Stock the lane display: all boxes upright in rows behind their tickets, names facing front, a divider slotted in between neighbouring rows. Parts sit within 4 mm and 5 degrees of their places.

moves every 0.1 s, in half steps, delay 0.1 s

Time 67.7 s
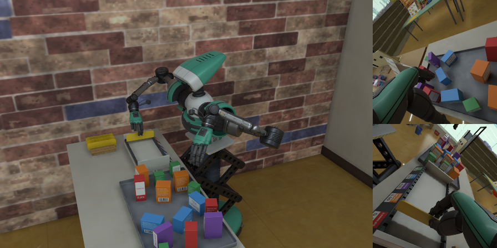C526 R426744723503600492530491405000t514540624i524553626m506555626r490543556l478542551e458681818 L512702588500600500551500586096t515512623i521394624m504394625r487393622l472396602e601692610

R502510494
R502508497
R501508498
R501510498t501507497m500496497
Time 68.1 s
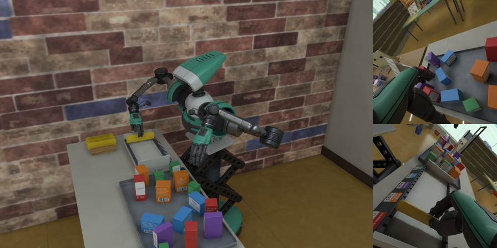C526 R426746723503600492530491405000t514540624i524553626m506555626r490543556l478542551e457682818 L512702588500600500551500586096t515512623i521394624m504394625r487393622l472396602e601692610

R500510500
R499510502
R499510502
R500510500
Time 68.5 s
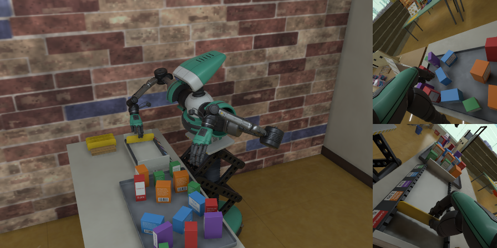C526 R426748723503600492530491405000t515540624i524553626m507555625r490543556l478542551e457682818 L512702588500600500551500586096t515512623i521394624m504394625r487393622l472396602e601692610

R500510500
R500500500
hold
hold
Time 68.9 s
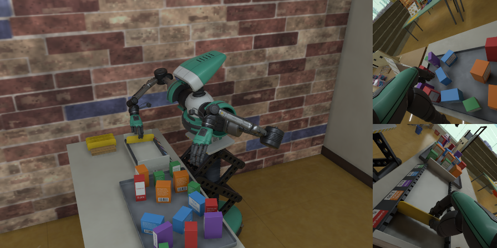C526 R426748723503600492530491405000t515540623i524553626m507555624r490543556l478542551e457682817 L512702588500600500551500586096t515512623i521394624m504394625r487393622l472396602e601691610

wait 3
R500498500
R502496501
R505492504501500498500
R506492502502500497500
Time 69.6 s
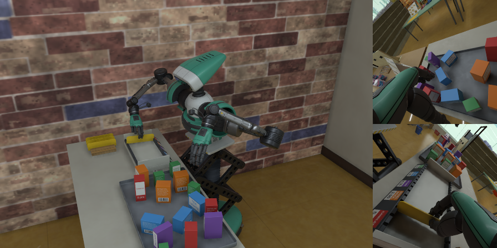C526 R426748723503600492530491405000t515540623i524553626m507555624r490543556l478542551e457682818 L512702588500600500551500586096t515512623i521394624m504394625r487393622l472396602e601692610

R503494500
hold
R500500500500500497500
R501502498501500496500
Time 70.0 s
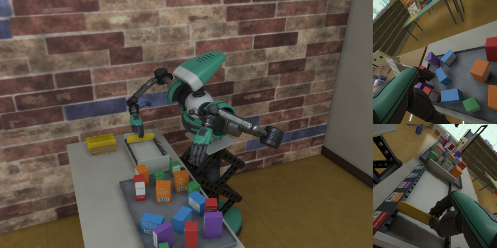C526 R427747723504600493530492405000t515540623i524553626m507555624r490543556l478542551e457682818 L512702588500600500551500586096t515512623i521394624m504394625r487393622l472396602e601692610

R501502498502498497500
R501500498
R501500498502500497500
hold
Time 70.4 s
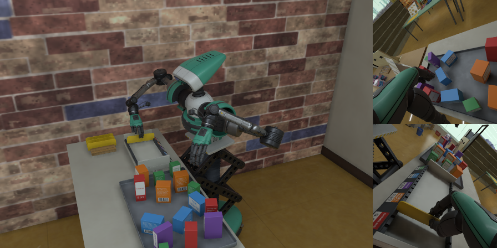C526 R427747723506600494530492405000t514540623i524553626m507555624r490543556l478542551e455684817 L512702588500600500551500586096t515512623i521394624m504394625r487393622l472396602e601692610

R501502498502500497500
hold
R501500498
R500502500
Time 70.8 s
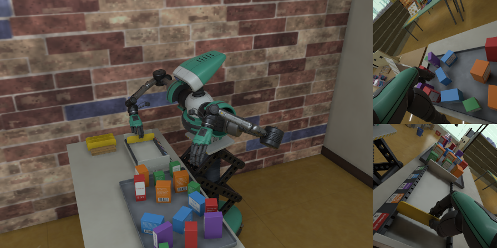C526 R427748722508600495530493405000t514540623i524553626m507555624r490543556l478542551e454685817 L512702588500600500551500586096t515512623i521394624m504394625r487393622l472396602e601692610

R500506500
R499510502
R499512502t502507498i499496498m499497499
R499512502
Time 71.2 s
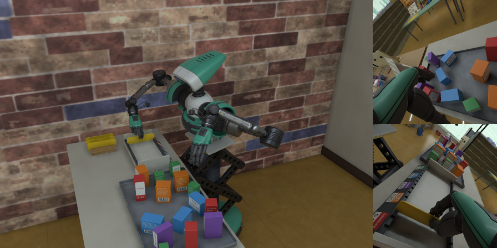C526 R426749722508600495530493405000t514540623i524553626m507555624r490543556l478542551e454685816 L512702588500600500551500586096t515512623i521394624m504394625r487393622l472396602e601692610

R499512502
R500510500
R500498500
R500498500
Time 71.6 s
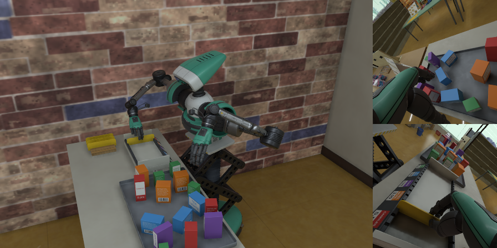C526 R426751722508600495530493405000t515540624i524553625m506555625r490543556l478542551e454685816 L512702588500600500551500586096t515512623i521394624m504394625r487393622l472396602e601691610

hold
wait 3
R500498500t501506498i499497499m500497499
Rt500502500i500499500m500499500
R500496500t500499500i500501500m500501500
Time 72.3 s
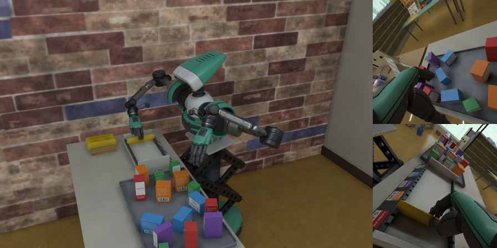C526 R426750722508600495530493405000t515540624i524554626m506555625r490543556l478542551e454685816 L512702588500600500551500586096t515512623i521394624m504394625r487393622l472396602e601692610

R500496500t500499500i500501500
R500490500t500498500i500502500m500502500
R500480500t500498500i500502500m500503500
R499466502t500495500i500506500m500505500r500499501l500500501
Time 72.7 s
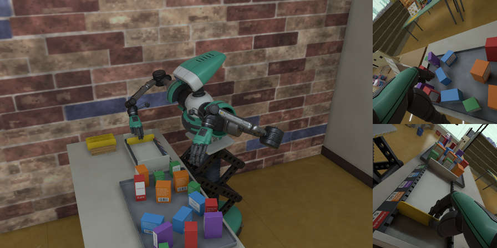C526 R426748722508600495530493405004t515537624i524556626m506557625r490543556l478542551e454685816 L512702588500600500551500586096t515512623i521394624m504394625r487393622l472396602e601692610

R494458508i500507500r500498504l501498503
R478464526t500496500m500503500r500499503l501497504
R455476546502498501500r500499506l500499504
R430484565t501498500l500500503
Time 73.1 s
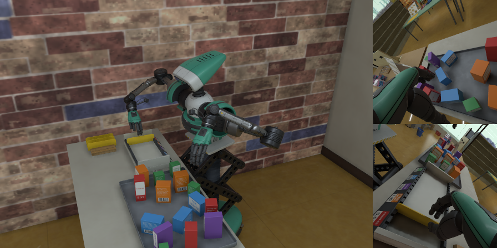C526 R422741727507600495530493405014t514533624i524562626m506562625r490541560l478540555e457682818 L512702588500600500551500586096t515512623i521394624m504394625r487393622l472396602e601692610

R410486575502496501500r500500502l500500503
R394490567502496504500r500500502
R384494550504496505500r500500502
R380506519504494505500l501500501
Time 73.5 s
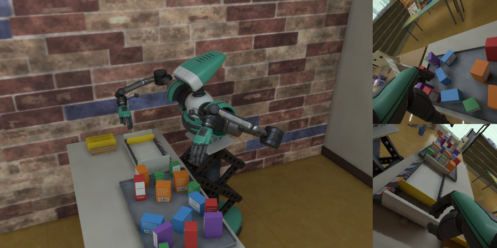C526 R405739740506600496532494406016t515531624i524563626m506562625r490541563l478540558e455684817 L512702588500600500551500586096t515512623i521394624m504394625r487393622l472396602e601692610

R380516486505494506500r500500502l501500501
R386522451505496506500
R396522426505496506500r500499501e411570395
R412520408504496505500
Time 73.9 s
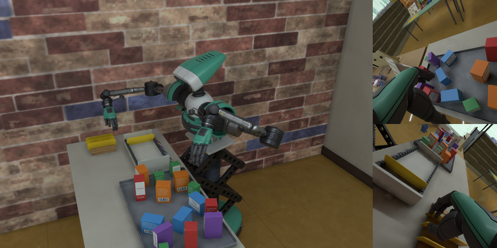C526 R381742736503600498535497407016t515531624i524563626m506562625r490541566l479540559e440700805 L512702588500600500551500586096t515512623i521394624m504394625r487393622l472396602e601692610

R427516404504496505500
R449512418504498505500
R466506442
R483504469
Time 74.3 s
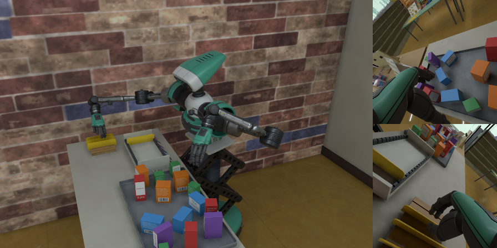C526 R368745720502600500538499407016t515531624i524563626m506562625r490540566l479540559e426708784 L512702587500600500551500586096t515512623i521394624m504394625r487393622l472396602e601692610

R494500488
hold
hold
R500520500
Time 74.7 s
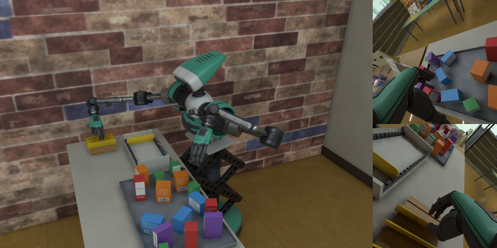C526 R366745717501600500538500407016t515531624i524563626m506562625r490540566l479540559e424708779 L512702588500600500551500586096t515512623i521394624m504394625r487393622l472396602e601692610

R500542503502500501500
R500550503
R499542502
R500526500
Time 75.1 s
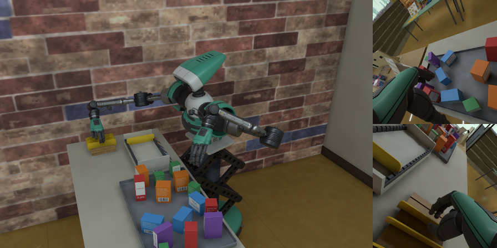C526 R366754718500600501538501407016t515531624i524563626m506562625r490540566l479540559e425711779 L512702588500600500551500586096t515512623i521394624m504394625r487393622l472396602e601692610

hold
hold
hold
Rt500503500i499493499m500495500
hold
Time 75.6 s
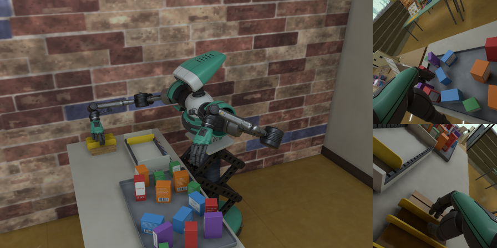C526 R366755718500600501538501407016t515531624i524562626m506562625r490540566l479540559e425711779 L512702588500600500551500586096t515512623i521394624m504394625r487393622l472396602e601692610

Rt500503500m500495500
Rt500503500i500496500m500495500
Rt500503500i500496500m500495500
Rt499503500i500496500m500495500
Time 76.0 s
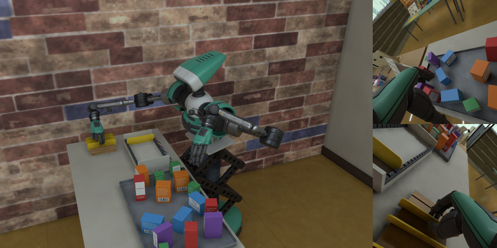C526 R366755718500600501538501407003t516536624i524554625m506554625r490540566l479540559e425711779 L512702588500600500551500586096t515512623i521394624m504394625r487393622l472396602e601692610

Rt499503500i500496500
Rt499500500i500501500m500499499
Rt501504499i499499499m500498498
Rt501508497i499497498m500496497r500500497l500500498
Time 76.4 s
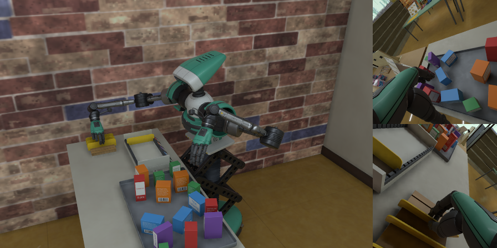C526 R366755717500600501538501407002t515536624i524553625m506553625r490540566l479540559e425711779 L512702588500600500551500586096t515512623i521394624m504394625r487393622l472396602e601692610

Rm500496498
Ri499496499r500500497l501500497
R501486498m499496498r500500497
R503460500l501501498
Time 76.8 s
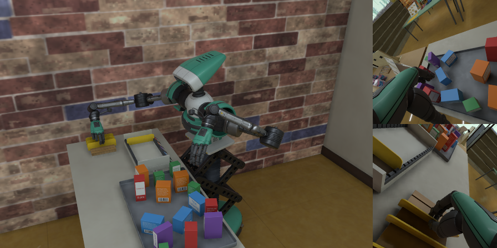C526 R366755717500600501538501407000t515538624i523552625m506552625r490540562l479540556e425711779 L512702588500600500551500586096t515512623i521394624m504394625r487393622l472396602e601692610

R518432496r500500497l500500498
R542410491498500499500e507472533
R560408488498500499500m500496499r500501497l500500498
R563420490
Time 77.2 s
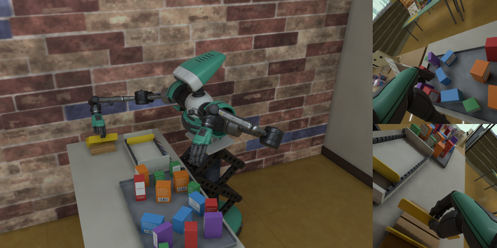C526 R373739716500600500538500407000t515538624i523552625m506552625r490540559l479540554e426706785 L512702588500600500551500586096t515512623i521394624m504394625r487393622l472396602e601692610

R574444486497500498500
R595472481r500501498l500501498
R617488478497500498500
R631496476495500496500
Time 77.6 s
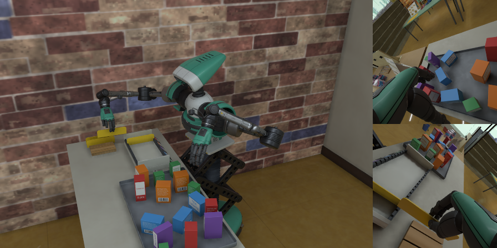C526 R388731713500600499538499407000t515538624i523552625m506552625r490541557l478541552e429704791 L512702588500600500551500586096t515512623i521394624m504394625r487393622l472396602e601692610

R631504476m500497498r499501499l500501499
R620518478495500496500
R611534479
R613546477495500496500
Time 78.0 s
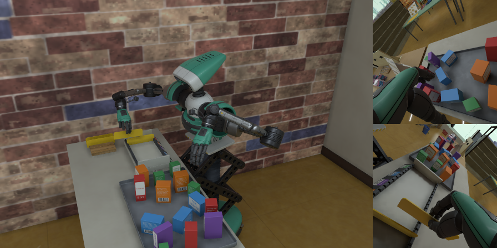C526 R416734707501600497537497407000t515538624i523552625m506552625r490542556l478542551e439701804 L512702588500600500551500586096t515512623i521394624m504394625r487393622l472396602e601692610

R605546481
R581536486497500498500
R550522490497500498500
R524510495
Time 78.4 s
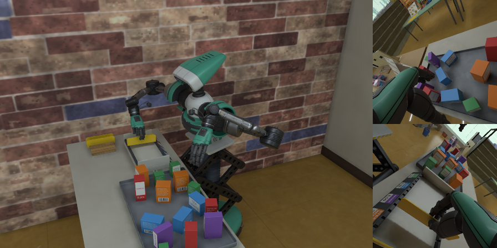C526 R432741704502600495537495407000t515538624i523552625m506552625r489542556l478542551e442699807 L512702588500600500551500586096t515512623i521394624m504394625r487393622l472396602e601692610

hold
hold
hold
R500502500
R499506502498496499500
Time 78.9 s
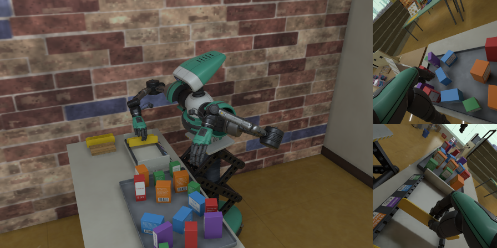C526 R433742704502600495537494407000t515538624i523552625m506552625r489542556l478542551e443699808 L512702588500600500551500586096t515512623i521394624m504394625r487393622l472396602e601692610

R499510502
R500512500498496499500
R502512497
R502510494
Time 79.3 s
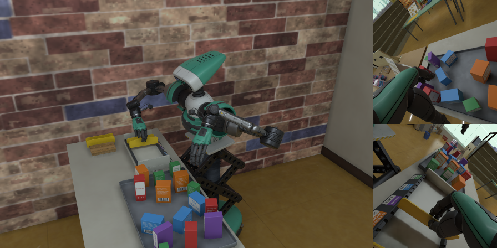C526 R433745704503600494540493409000t515538624i523552625m506552625r489542556l478542551e443700808 L512702588500600500551500586096t515512623i521394624m504394625r487393622l472396602e601692610

R501510496
R501510498
R500510503
R500510503
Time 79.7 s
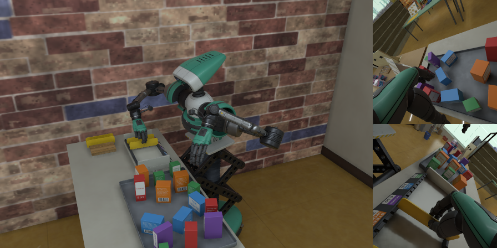C526 R434747703503600494540493409000t515538624i523552625m506552625r489542556l478542551e442701807 L512702588500600500551500586096t515512623i521394624m504394625r487393622l472396602e601692610

R499512502
R500512500
R500512500
R500512500
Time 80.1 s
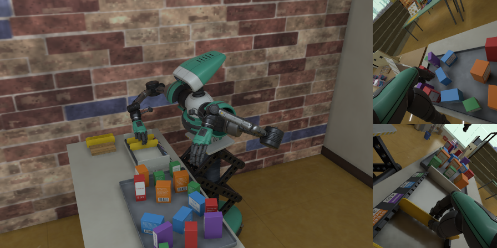C526 R434749704503600494540493409000t515538624i523552625m506552625r489542556l478542551e442701808 L512702588500600500551500586096t515512623i521394624m504394625r487393622l472396602e601692610

R500510500
R500500500
hold
hold
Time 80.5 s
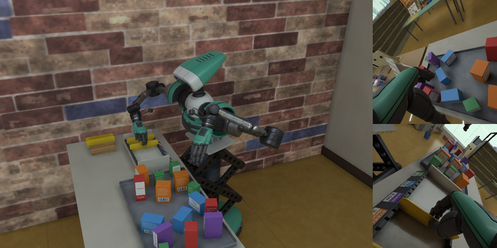C526 R434750703503600494540493409000t515538623i523552625m506552625r489542556l478542551e442701807 L512702588500600500551500586096t515512623i521394624m504394625r487393622l472396602e601692610

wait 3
Rm500497499r500501500
R499498502t500503499i500498499m500499499
Rt500499500i500501500m500500499r500499500
R500498500m500501500r500499500
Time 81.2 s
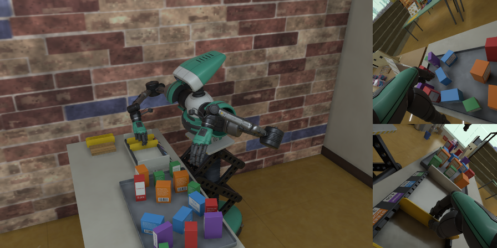C526 R434750704503600494540493409000t515538623i523552625m506552625r490543556l478542551e442701808 L512702588500600500551500586096t515512623i521394624m504394625r487393622l472396602e601692610

R500496500t500499500i500502500m500502500
R500488500t500498500i500502500m500502500
R500480500t500497500i500504500m500503500
R500466500t500495500i500507500m500508500r500499504l500499501
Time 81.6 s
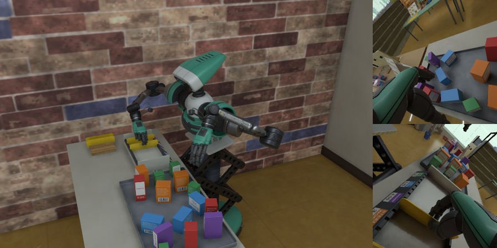C526 R433748704503600494540493409004t515535624i523555625m506554625r490542556l478542550e442701808 L512702588500600500551500586096t515512623i521394624m504394625r487393622l472396602e601692610

R493458502r500499503l501498505
R473464509503500500500t500498500i500504500r500499507l501499504
R445474516l501499506
R416482524503500500500t500500501r500500503
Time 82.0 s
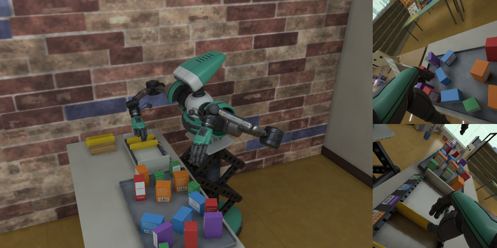C526 R430741705503600495540494408015t515531624i523561625m506562625r490540562l478540555e442700807 L512702588500600500551500586096t515512623i521394624m504394625r487393622l472396602e601692610

R394484530503502502500r500500502l500499504
R382490536r500500502l500500502
R378498538503502502500r500500502l500500501
R378504538505500504500
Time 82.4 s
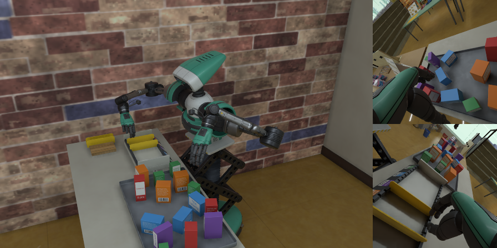C526 R409739712503600496539495408016t515531625i523562625m506562625r490540565l478539559e438703803 L512702588500600500551500586096t515512623i521394624m504394625r487393622l472396602e601692610

R378510538505500504500r500500501
R378516538505500504500
R379522536505502504500e462514444
R385524536505502504500
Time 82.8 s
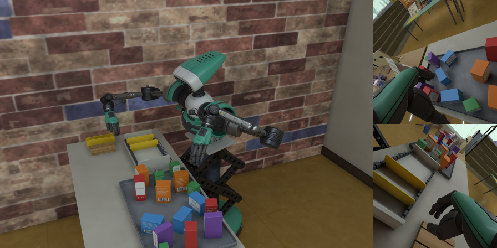C526 R384741720502600498539497408015t515531625i523562625m506562625r490540566l478539559e431708793 L512702588500600500551500586096t515512623i521394624m504394625r487393622l472396602e601692610

R393522532505502504500
R418518525
R441512518
R470506510503500502500
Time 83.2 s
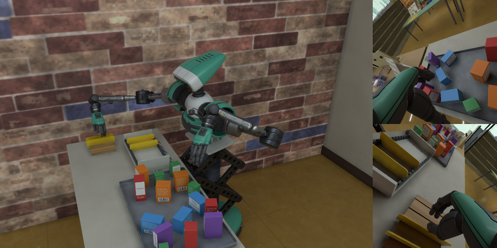C526 R365745726501600499538499407015t515531625i523562625m506562625r490540566l478539559e425708782 L512702588500600500551500586096t515512623i521394624m504394625r487393622l472396602e601692610

hold
R500500500
hold
R500504500
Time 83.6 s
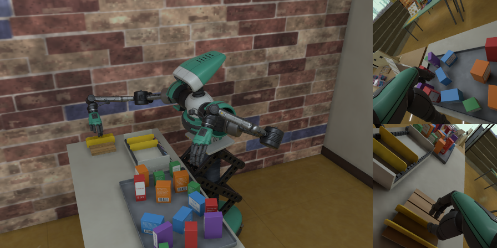C526 R362745727500600500538500407015t515531625i523562625m506562625r490540566l478539559e424708780 L512702588500600500551500586096t515512623i521394624m504394625r487393622l472396602e601692610

R499520502
R500538503
R502546501
R500542500
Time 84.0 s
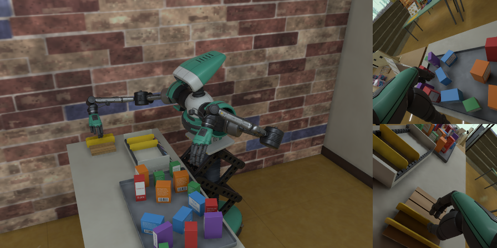C526 R362750727500600501538500407015t515531625i523562625m506562625r490540566l478539559e425710780 L512702588500600500551500586096t515512623i521394624m504394625r487393622l472396602e601692610

R500526500
hold
hold
hold
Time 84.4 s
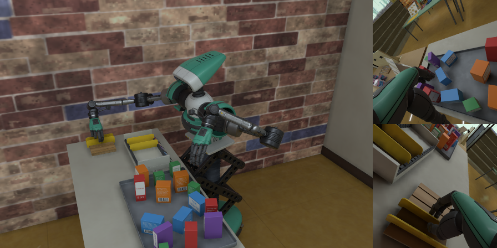C526 R362755727500600500538500407015t515531625i523562625m506562625r490540566l478539559e425711780 L512702588500600500551500586096t515512623i521394624m504394625r487393622l472396602e601692610

hold
Rt500503500i500498500m500498501
Rt500506500i500496500m500496501
Ri500496500m500495500
Rt500505500i500495500m500494500
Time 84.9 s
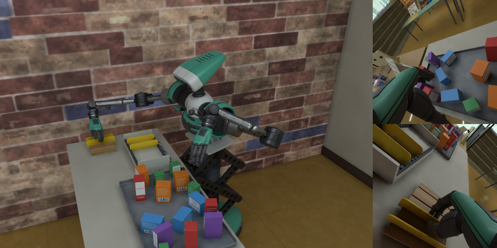C526 R362755727500600500538500407007t515536625i523558625m506558626r490540566l478539559e425711780 L512702588500600500551500586096t515512623i521394624m504394625r487393622l472396602e601692610

Rt500505500i500495500m500494500
Rt500505500i500495500m500494500
Rt500502500i500495500m500499500
Rt500506498i500499499m500498498
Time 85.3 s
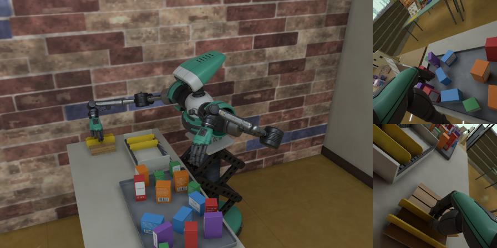C526 R362755727500600500538500407000t515539625i524554626m507554626r490540566l478539559e425711780 L512702588500600500551500586096t515512623i521394624m504394625r487393622l472396602e601692610

R500496500t501510496i499497498m499496497r500500497l501500498
R501474498t501511496m499495497
R508446496i499495499m499494498r500500497l501500497
R530422487i499495498r500500497
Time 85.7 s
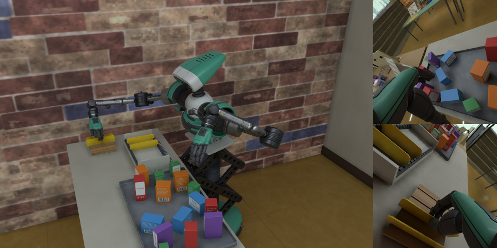C526 R363750727500600500538500407000t515540624i524555626m506554625r490540563l479539557e425710781 L512702588500600500551500586096t515512623i521394624m504394625r487393622l472396602e601692610

R554410478l501500498e511474538
R565412474498500499500r500500497l500500498
R569426472
R584456466497500498500r500501497l500500498
